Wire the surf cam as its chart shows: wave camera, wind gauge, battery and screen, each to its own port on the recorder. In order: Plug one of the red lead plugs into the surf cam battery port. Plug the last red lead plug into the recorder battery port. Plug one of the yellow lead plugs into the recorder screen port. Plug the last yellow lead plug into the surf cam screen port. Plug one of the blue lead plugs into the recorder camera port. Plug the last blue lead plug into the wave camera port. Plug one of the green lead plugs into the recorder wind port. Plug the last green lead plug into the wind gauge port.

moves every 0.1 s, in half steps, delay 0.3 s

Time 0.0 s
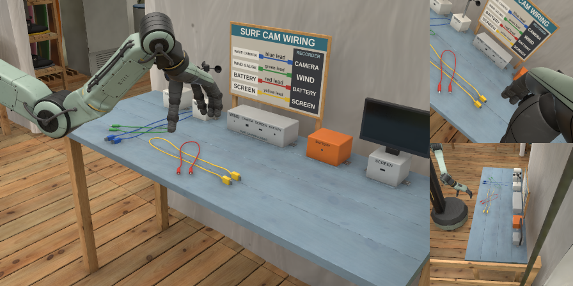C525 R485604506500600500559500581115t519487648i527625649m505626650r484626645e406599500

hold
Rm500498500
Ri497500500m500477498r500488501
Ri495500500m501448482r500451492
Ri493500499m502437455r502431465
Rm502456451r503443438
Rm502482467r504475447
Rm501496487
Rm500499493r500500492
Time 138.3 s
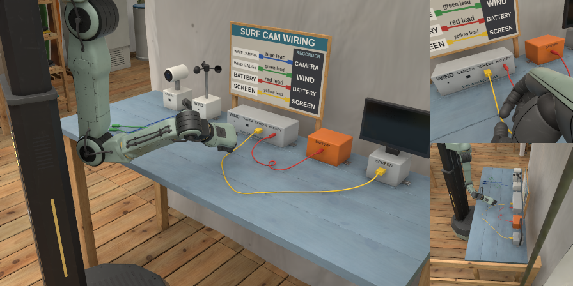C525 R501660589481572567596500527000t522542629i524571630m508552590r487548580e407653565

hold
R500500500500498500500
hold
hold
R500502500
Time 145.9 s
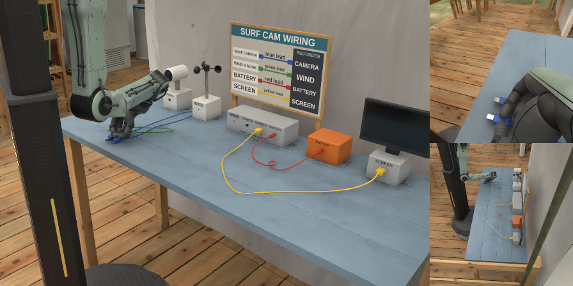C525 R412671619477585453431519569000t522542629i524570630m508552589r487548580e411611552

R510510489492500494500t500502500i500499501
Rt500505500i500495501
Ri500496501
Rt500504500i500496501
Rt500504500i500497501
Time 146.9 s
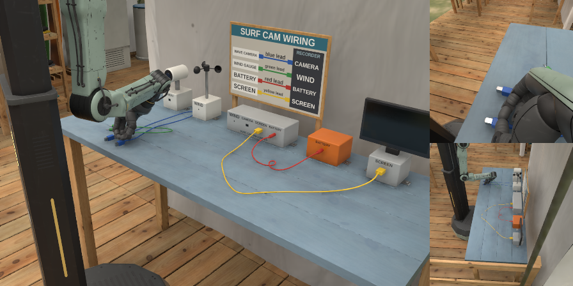C525 R415671617479584450431524569000t522548629i525564630m508552589r487548580e411611552

R501504498m500500496r500500497
Rm500500496r500500497
Rm500500496r500501497
Rm500500496r500501497
R501504498502500501500m500500496r500501497
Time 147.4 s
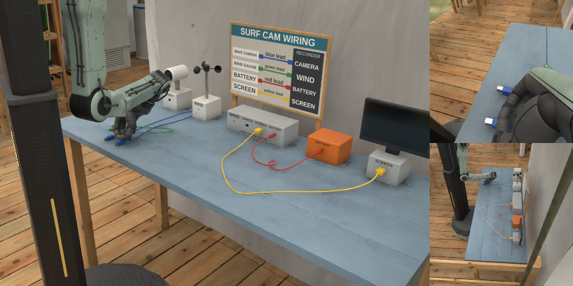C525 R415671617479584450431524569000t522549628i525563629m508552584r487549574e411611552

R501504498511500510500m500500497r500501497
R501506498519500521500m500501498r500501497
R502504496522500524500m500501498r500501498
R502504496522500522500m500501499r500501499
R502504496523500525500
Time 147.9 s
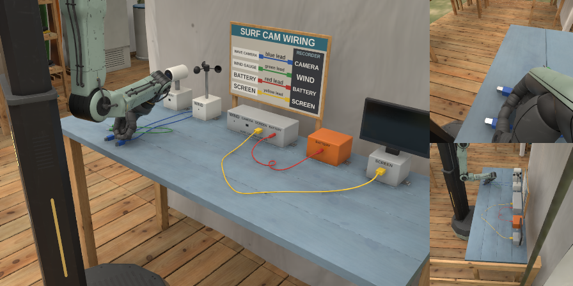C525 R415671617477585453431519569000t522549628i525563629m508553577r487550570e410611551

R502504496523500525500
R500504500514500516500t501506497i501495498m500500502r500499502
R496504503t500499499i500502500m500497505r500499506
R493504505t500494501i499507502m500499511r500500508
R493504505t500494502i499507502m500500507r500498510
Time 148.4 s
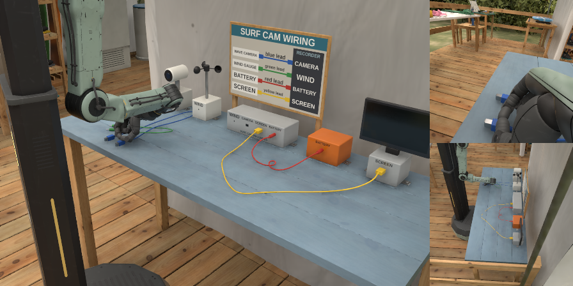C525 R414671617457586473430488570000t522549627i525563629m508554576r487551567e408611552

R493504505489500490500t499494502m500500504r500499506
R494506504478500478500t499494502m500500503r500499503
R495508502477500475500t498495503
R496508503478500478500t498495503m500500503
R496508503478500478500m500500502
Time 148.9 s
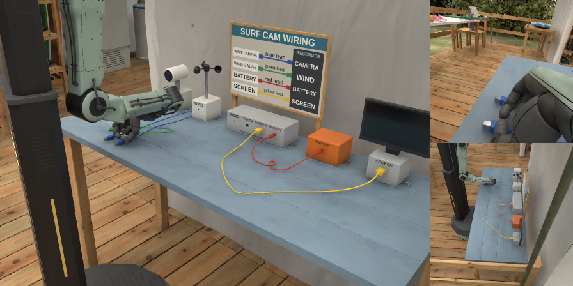C525 R413671618458586471430489570000t523545627i524570631m508552585r487549579e408611552

R497508501479500479500t498495504
R498508499487500487500t497496504
hold
Rt497496505
Rt496496505
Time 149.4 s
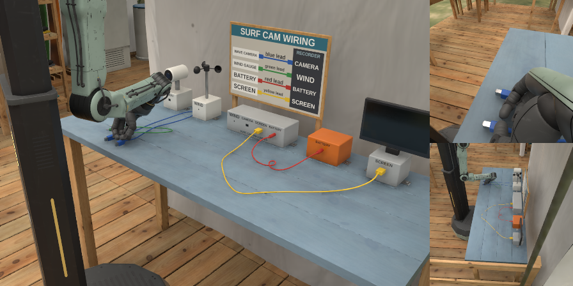C525 R413672618478585452431521569000t524543627i524570631m508552589r487549579e411611552

Rt496494504i500502500
R502508496t496491504i500503500
R504510493503500504500t496492504i500502500
R508512493507500508500t495488504i499504500
R510512494510500512500t495486504i499504500
R509514496513500515500t494485505
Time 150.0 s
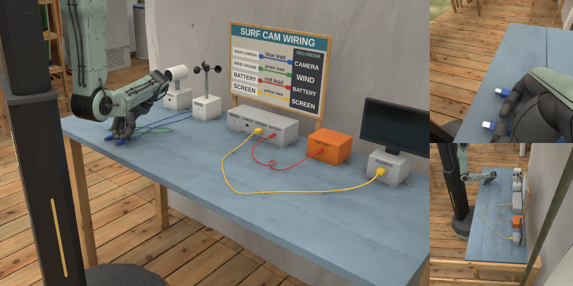C525 R413672618480584450431524569001t523542628i524572631m508552589r487549579e411611552

R506516496514500516500t495490504
R503510499514500516500t501503499
R501504498513500513500t504508497
R500502500510500507500
Rt502504498
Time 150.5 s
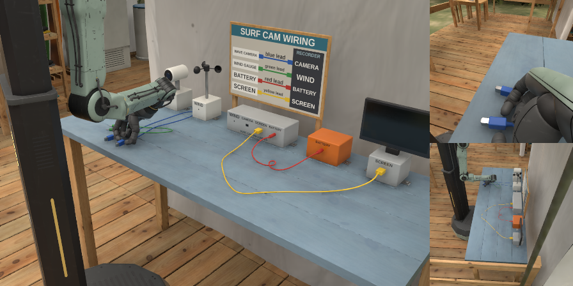C525 R415674618470586459430509570018t518527632i524576631m508552590r487549579e410611552

hold
Rt500499500i500498500
Rt500502500i501495500
Rt500504500i501495500
Ri501494500
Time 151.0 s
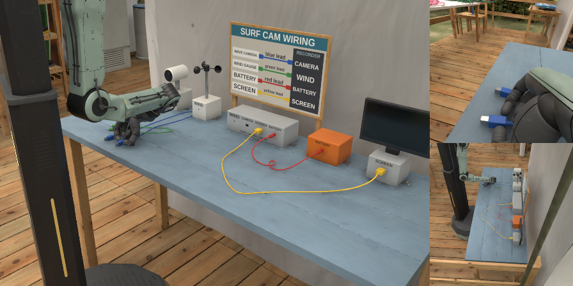C525 R415675618465587466429499571010t522536629i523577631m508552590r487549579e409611552

Rt500503500i500495500
Rt500502500i500495500
Rt500500499i500498498
Rt500504497i501495496m500500497r500500497
Rt501508495i502491494m500499496
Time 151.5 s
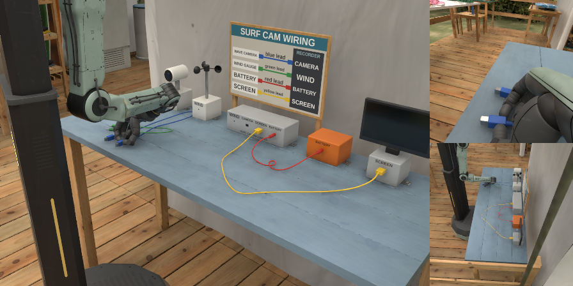C525 R415675618465587465429499571003t522539629i524570631m508552589r487549579e409611552

Rt501509495m500500496r500500496
Rt501510496i502490495m500500496r500500497
Rm500500496r500500497
Rm500500496r500500497
Rt500510496m500500496r500501497
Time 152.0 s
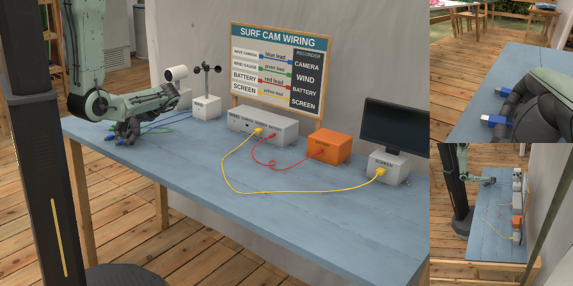C525 R415675618465587465429499571001t523539627i525568630m508552586r487549576e409611552

Ri502489495m500500496r500501497
Rt500508497i501491496
Rt500503499i500497499m500500501r500499500
Rt501500500i500501500m500500503r500499502
Rt500499500
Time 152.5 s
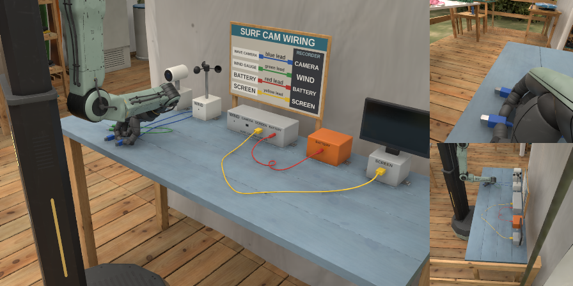C525 R415675618465587465429499571001t523540628i525568630m508552579r487550571e409611552

Ri500501499m500500501
Rt500499499i500501499
Rt500497500i500503500
Rt501495500i500504500
Rt500497500i499504500m500500502r500500502
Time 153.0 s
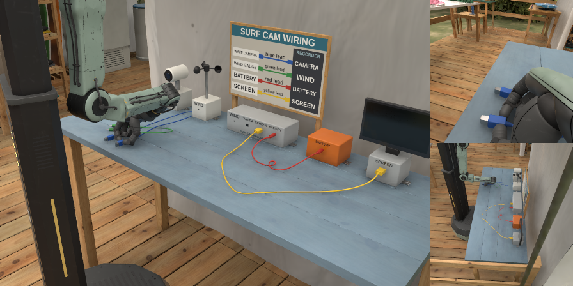C525 R415675618465587465429499571003t523538628i524569631m508552581r487549572e409611552

Rt499500500i499504500m500500505r500500504
Rt499502501m500500506r500500505
R501490498t500502501m500501505r500500504
R501480498t500502500m500501503r500500503
R500476500t500501500m500501502
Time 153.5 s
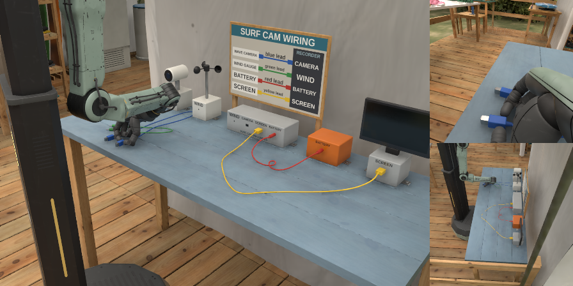C525 R415675618465587465429499571010t523534628i524575630m508552583r487549574e409611552

R498476499499500502500t500501500i500498500r500500501
R499482497502500505500t500504500i501495500
R500490496506500510500
R500496496510500512500i501495500
R498498495510498512500t500502500i500496500
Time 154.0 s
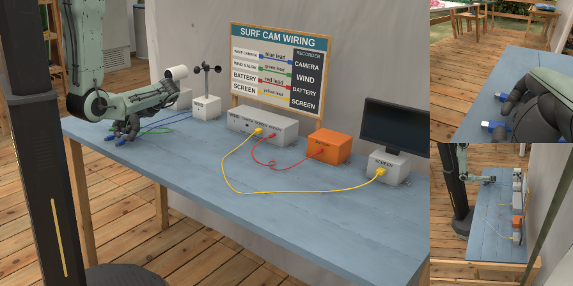C525 R415670618465587465429499571009t522536629i523576631m508553589r487549579e408611551

R498500495510490512500i500497500
R499502497508482511500t500503500
R500506500504486506500t500504500
R500510500t500502499i501497499
R498512499t499500500i500499500
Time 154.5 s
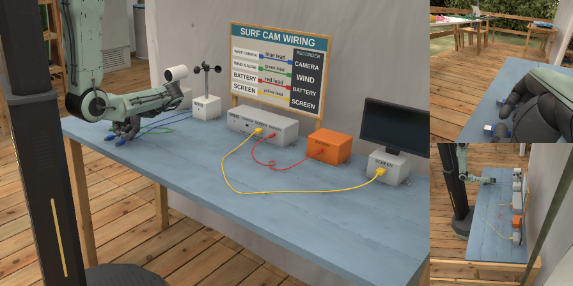C525 R414668617457586472428486568001t523541629i524569631m508553589r487549579e408611552

R500510500t500501500i500499500
R504506497i500501500
R506502496i500501500
R507500495
R505500494
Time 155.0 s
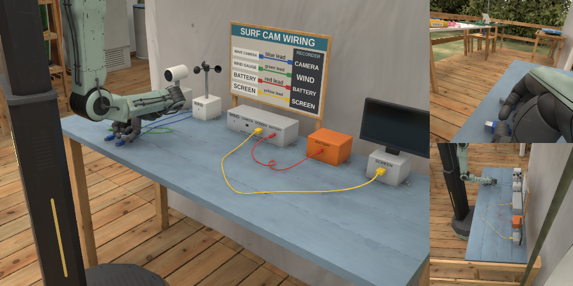C525 R414671616456585470424483563000t522544629i525567631m508553589r487549579e410611555

R505502494
R507504495
R506502496
hold
hold
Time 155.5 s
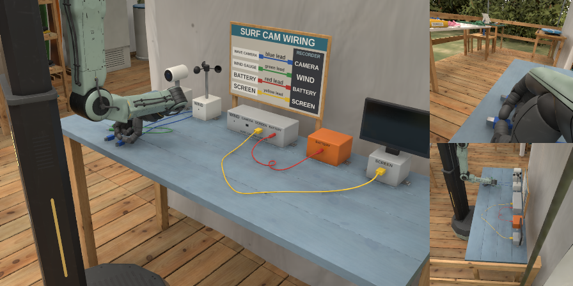C525 R416671615456585470424483563000t523545629i525568630m508553589r487549579e410611555

hold
R497494501499500497500
R496490504496500494500
R488492510
R483498512
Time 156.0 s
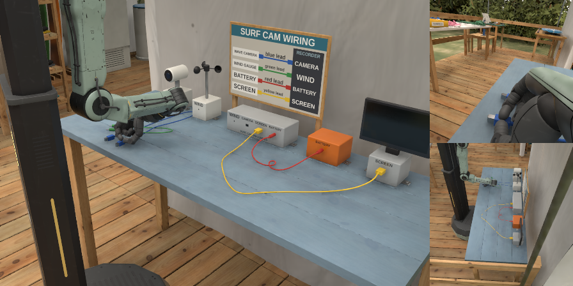C525 R416671614456585470424483563000t523545629i525568630m508553589r487549579e410611555

R489506508
R496512503
R500508500500500500500
R500504500t499500501
hold
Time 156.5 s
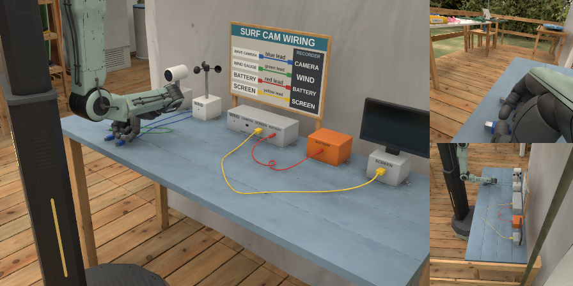C525 R414671617459585469424486563000t523545628i525568630m508553589r487549579e410611554

Rt498499501
hold
R503504499
R504502496t498498502
R507502495t497498502
R507504495t497497502
R508504493
